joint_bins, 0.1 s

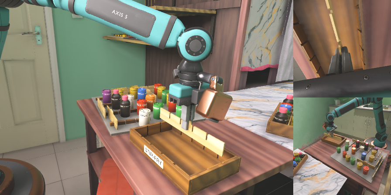R joints 36 20 90 0 70 51, 692 -456 91, 0 1 -100, 100 6 0, 3. Camera 331 -891 347, 44 84 -31, 89 -46 2

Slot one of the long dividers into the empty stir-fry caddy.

128 128 128 128 128 128 1
